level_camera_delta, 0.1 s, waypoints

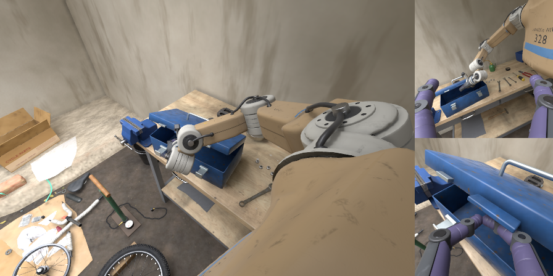R -105 531 532, -13 49 86, 99 0 15, 0, tips 0 -9 146, 0 4 146. L -361 221 58, 82 7 57, 54 20 -82, 126, tips 0 75 146, 0 -74 147. Camera 732, 0 70 71, 100 0 0

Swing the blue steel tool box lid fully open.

R518444530500500500501t500503499i500496499 L500500500500500500500
